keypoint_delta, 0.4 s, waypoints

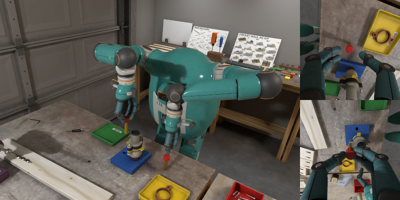R -70 476 777, 0 100 1, 57 -1 82, 14, tips 0 -16 144, 12 16 146, -12 14 145. L 108 592 762, 0 100 0, -37 0 -93, 41, tips 0 30 145, 12 -29 147, -12 -29 147. Base. Camera 721, 2 45 89, 100 -4 0

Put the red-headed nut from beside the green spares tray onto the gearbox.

R510511494508500510492500487t500511495i500489496m500493497 L500500500498500496501500505t500500500i500500500m500500500 B500500500
